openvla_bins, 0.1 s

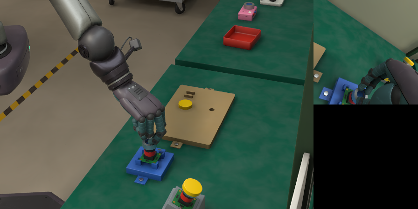R -18 70 1171, 3 84 54, 83 27 -48, 9, tips 15 35 125, 24 59 126, 6 59 125, -10 40 66, -22 39 60. Camera 1577, -3 -84 -54

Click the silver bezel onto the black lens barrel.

128 127 127 128 128 128 29 128 128 128 128 128 128 128 128 128 128 128 128 128 128 128
